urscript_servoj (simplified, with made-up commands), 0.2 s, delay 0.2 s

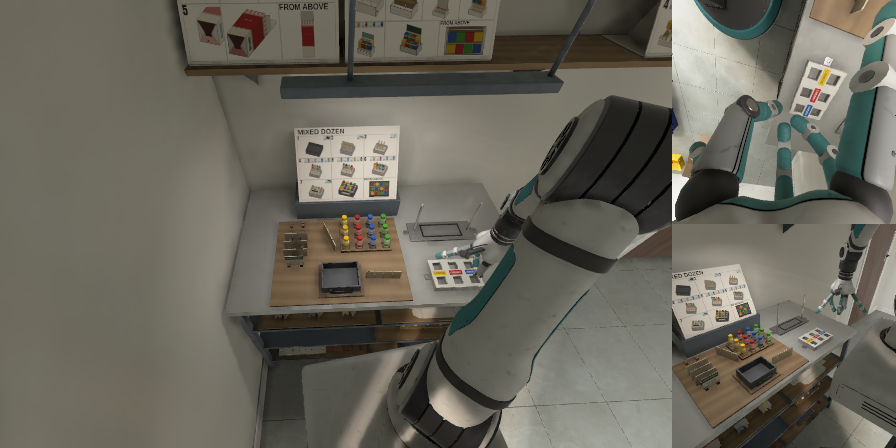R joints 45 20 122 0 38 0, 365 -312 256, -1 0 -100, 71 -71 -1, 17, tips 0 -17 147, 112 -36 130, 10 13 146, -10 14 146, -112 -36 130. Torso joints 869. Base. Camera 17 171 961, 64 -11 -76, -17 -99 0
servoj([0.7941, 0.3517, 2.1306, -0.0052, 0.6649, -0.0060])
rq_move(227)
set_thumb([0.000, -0.017, 0.147])
set_index([0.112, -0.036, 0.130])
set_middle([0.010, 0.013, 0.146])
set_ring([-0.010, 0.014, 0.146])
set_little([-0.112, -0.036, 0.130])
set_torso([0.869])
set_base([0.000, 0.000, 0.0000])

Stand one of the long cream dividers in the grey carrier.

servoj([0.5874, 0.4034, 2.1618, 0.0035, 0.5818, -0.0105])
rq_move(226)
set_index([0.114, -0.036, 0.129])
set_middle([0.010, 0.014, 0.147])
set_little([-0.114, -0.036, 0.129])
set_base([0.000, 0.000, -0.0001])
